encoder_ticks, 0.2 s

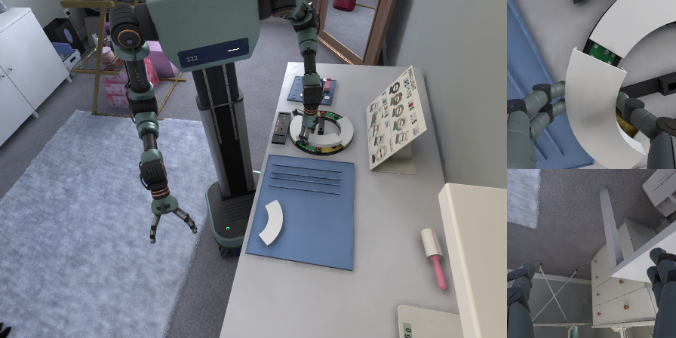R joints -13 10 101 9 -54 -88, 473 -292 134, 55 0 -84, 0 100 0, 126, tips 0 -75 146, 12 74 147, -12 74 147. L joints -53 32 115 22 -59 -34, 129 348 83, 1 0 -100, -66 75 -1, 51, tips 0 34 145, 12 -34 146, -12 -34 147. Torso joints 880. Base. Camera 1084 -77 1121, -63 10 -77, 25 96 -8
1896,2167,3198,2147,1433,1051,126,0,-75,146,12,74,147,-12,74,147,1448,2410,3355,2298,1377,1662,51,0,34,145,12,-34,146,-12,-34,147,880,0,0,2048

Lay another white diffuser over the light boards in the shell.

1899,2169,3193,2151,1434,1051,126,0,-75,146,12,74,147,-12,74,147,1450,2407,3356,2295,1372,1661,36,0,13,140,12,-18,143,-12,-17,144,880,-1,1,2048
